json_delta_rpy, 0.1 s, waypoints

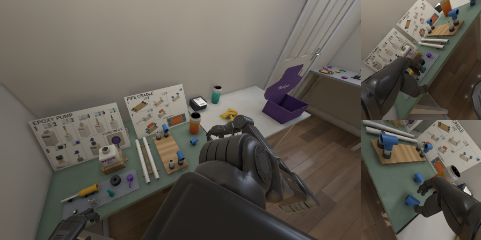R 100 -589 90, 0 1 -100, 100 1 0, 34, tips 15 22 124, 24 71 126, 7 71 126, -10 40 66, -21 39 60. L 327 24 139, 9 -15 -98, -49 85 -17, 35, tips 15 -22 124, 24 -72 126, 6 -72 125, -10 -40 66, -21 -39 59. Base. Head -59 42. Camera 30 -74 705, 38 -63 -67, -86 -51 0

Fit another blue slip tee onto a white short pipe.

{"right": {"position": {"x": 0.0, "y": 0.0, "z": -1.0}, "rotation": {"roll": -0.2, "pitch": 0.1, "yaw": -0.1}, "thumb": {"thumb_x": -0.1, "thumb_y": 0.1, "thumb_z": 0.0}, "index": {"index_x": 0.0, "index_y": 0.1, "index_z": 0.0}, "middle": {"middle_x": 0.0, "middle_y": -0.1, "middle_z": 0.0}, "ring": {"ring_x": 0.0, "ring_y": -0.1, "ring_z": -0.1}, "little": {"little_x": -0.6, "little_y": 0.9, "little_z": -0.9}}, "left": {"position": {"x": 0.0, "y": 0.2, "z": -0.1}, "rotation": {"roll": -0.1, "pitch": 0.0, "yaw": -0.2}, "grip": 0.37, "thumb": {"thumb_x": 0.2, "thumb_y": 0.6, "thumb_z": 0.0}, "index": {"index_x": -0.2, "index_y": -0.4, "index_z": 0.0}, "middle": {"middle_x": 0.0, "middle_y": 0.1, "middle_z": 0.0}, "ring": {"ring_x": -0.1, "ring_y": -0.2, "ring_z": -0.7}, "little": {"little_x": 0.3, "little_y": 0.2, "little_z": -0.5}}, "base": {"forward": 0.0, "left": 0.3, "turn_left": 0.0}, "head": {"pan": 0.5, "tilt": 0.0}}
